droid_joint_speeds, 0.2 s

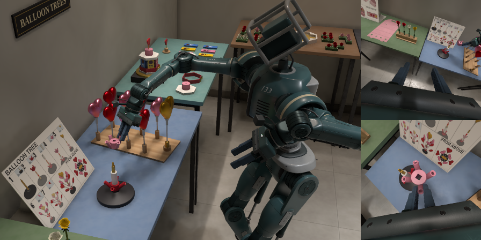R joints 91 33 -99 73 -96 54 20, 659 -172 233, 46 20 -87, 38 -93 -1, 14. L joints 59 112 -36 113 -57 57 -16, 402 423 483, 72 -32 -62, -41 -91 0, 55. Torso joints 434. Base. Camera 854 1354 1217, -25 -82 -51, -96 28 1

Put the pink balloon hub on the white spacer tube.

[-0.02, -0.28, 0.02, -0.19, -0.03, 0.02, 0.08, 0.92, 0.00, 0.00, 0.00, 0.00, 0.00, 0.00, 0.00, 0.50, 0.000, 0.000, 0.000, 0.00]
